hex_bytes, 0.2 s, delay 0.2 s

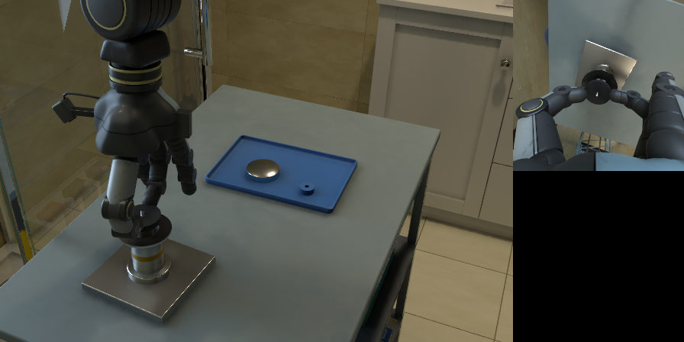R -147 508 640, -4 99 -12, 21 13 97, 35, tips 0 -31 158, 30 105 172, 0 28 159, -30 100 174. Camera 1462, 0 57 82, 100 0 0

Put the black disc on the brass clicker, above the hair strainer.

8027F9800800800800C998007E480F8007D082980081B804800800800
